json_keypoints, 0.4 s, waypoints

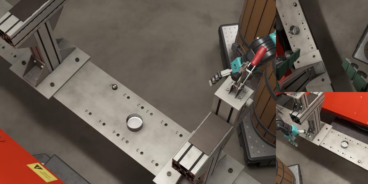R 312 -423 282, -5 -40 -91, -14 91 -39, 109. Camera 1118 -775 1825, -46 1 -89, 10 99 -4
{"arm": {"points": [317.4, -374.4, 391.8, 320.8, -481.2, 307.3, 302.5, -364.1, 256.7]}}

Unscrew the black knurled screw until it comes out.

{"arm": {"points": [271.4, -440.4, 366.4, 242.9, -531.3, 275.0, 301.5, -445.6, 237.9]}}
